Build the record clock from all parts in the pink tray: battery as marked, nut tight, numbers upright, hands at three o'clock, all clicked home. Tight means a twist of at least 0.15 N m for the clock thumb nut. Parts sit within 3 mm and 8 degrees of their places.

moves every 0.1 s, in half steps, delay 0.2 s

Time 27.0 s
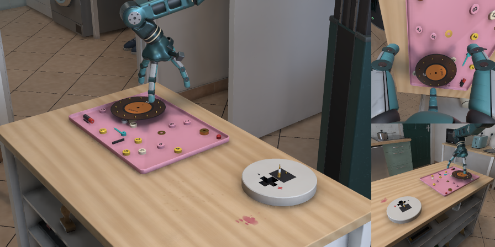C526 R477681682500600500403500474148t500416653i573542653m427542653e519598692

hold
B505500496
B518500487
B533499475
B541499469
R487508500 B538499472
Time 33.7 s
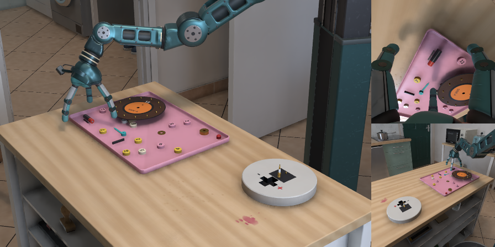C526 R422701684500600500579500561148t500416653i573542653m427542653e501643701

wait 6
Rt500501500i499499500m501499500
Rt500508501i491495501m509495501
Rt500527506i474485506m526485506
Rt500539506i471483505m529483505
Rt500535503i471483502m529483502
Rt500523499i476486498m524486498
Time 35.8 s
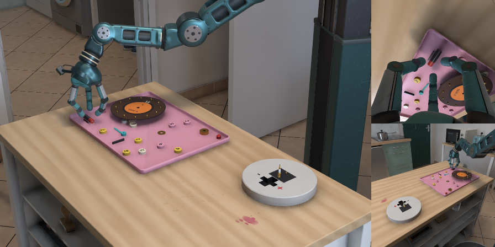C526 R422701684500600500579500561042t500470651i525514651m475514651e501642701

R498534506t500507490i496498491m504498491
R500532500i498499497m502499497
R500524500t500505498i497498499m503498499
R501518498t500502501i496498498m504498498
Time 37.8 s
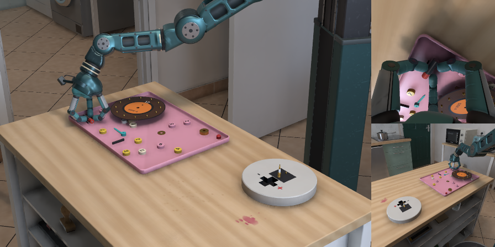C526 R421710687500600500580500561018t500480636i514508636m486508635e500641702

Ri499499499m502499499
Ri499499500
hold
hold
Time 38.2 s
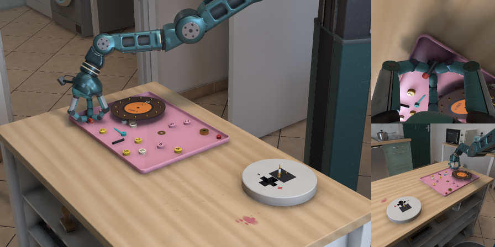C526 R421710686500600500580500561016t500481636i512507635m487507635e500641702

hold
hold
hold
R500494500
R500488500
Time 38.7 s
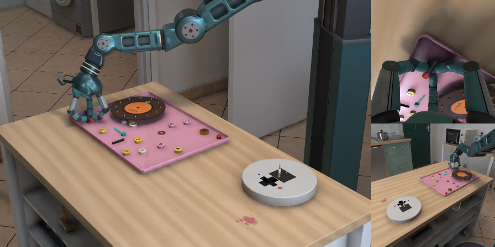C526 R421710686500600500580500561016t500481636i512507635m487507635e500641702

R500478500
R500470500
R500464500
R500466500
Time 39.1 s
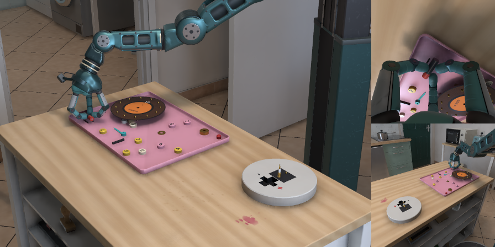C526 R421707686500600500580500561016t500481636i512507635m487507635e501641702

R500478500
hold
Rm501498499
Rm501498499
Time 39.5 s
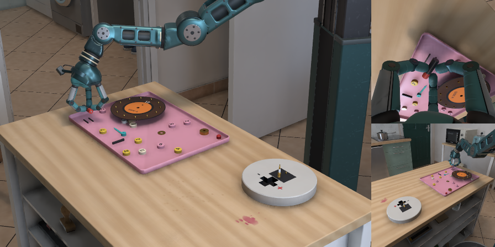C526 R421702687500600500580500561016t500481636i512507635m487507635e501642702

R500496500500498503500i500499499m501498499
R503484500499486519500t500503498m501498499
R506468499498470533500m501498499
R512458497502444534500m501498499
R515454493509424529500i499499499m502497498
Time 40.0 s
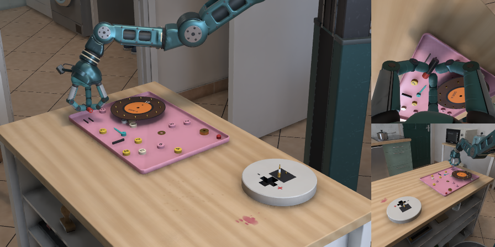C526 R421700686492600499575507565016t500481636i512507635m487507635e506649703

R519460487515412526500t500504498i498498499m502497498
R526468482519410524500i498498499m503497498
R532476476524410525500i498498499m503497498
R537482473525412526500i498498499m503496498
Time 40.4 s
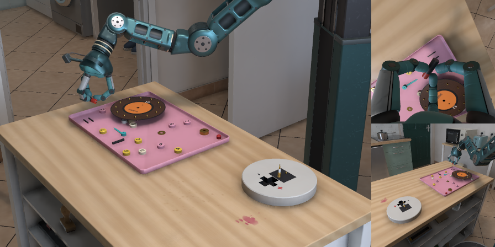C526 R423692685474596497537513592016t500481636i513507635m487507635e509653705

R540488470529412529500m503496498
R539492471531416533500m502496498
R537494473533420539500m502496498
R539490474533424546500m502496498
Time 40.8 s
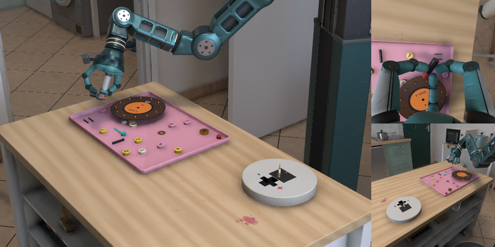C526 R431687679456590492467493594015t500481636i512507636m488507636e514657704

R540490472536430552500m502496498
R541490471540434554500i499498499m502496497
R543492469544434552500t500503498i500499499m502497498
R544494468550436547500i499498499m502496497
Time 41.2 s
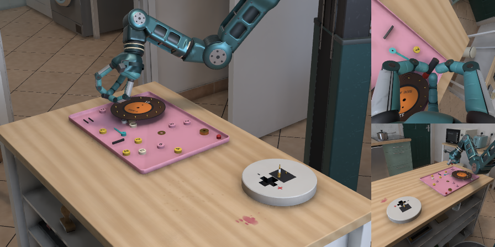C526 R437685674437576485436461566015t500481636i512507636m488507636e522663702

R543496465557438544500t500504498i499498499m502496497
R544498463561438542500i499498499m502496497
R547498463563438536500i499498499m502496498
R551500461567440530500i499498499m502496498
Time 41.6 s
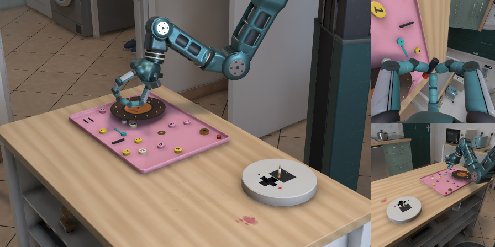C526 R447683666422557474440421508015t500481636i512507636m488507635e537671697

R552500459570440527500i499498499m502496497
R552502459569438524500i499498499m502496497
R554500457569438518500i499498499m502496497
R555502456571436512500i499498499m502496497
